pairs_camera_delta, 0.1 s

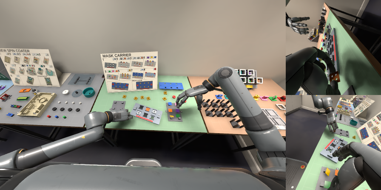R 266 67 553, -6 86 51, -97 -16 16, 96, tips 17 -13 122, 29 106 123, 6 107 125, -18 107 121. L -116 134 640, 7 4 100, -99 11 6, 9, tips 17 -28 108, 25 -62 109, 6 -44 69, -13 -41 61. Base. Camera 618, 0 -62 -78

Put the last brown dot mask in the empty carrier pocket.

R: position x=+0 y=+0 z=+1 rotation rx=-0.1 ry=+0.0 rz=+0.0 thumb thumb_x=+0 thumb_y=+0 thumb_z=+0 ring ring_x=+0 ring_y=+0 ring_z=+0 | L: position x=+48 y=+1 z=-1 rotation rx=-7.5 ry=+1.0 rz=+3.7 grip=-9 thumb thumb_x=+1 thumb_y=-3 thumb_z=-1 index index_x=+0 index_y=+3 index_z=-1 middle middle_x=+0 middle_y=+0 middle_z=+1 ring ring_x=+0 ring_y=+0 ring_z=+0 | base forward=+0 left=+0 turn_left=+0.0
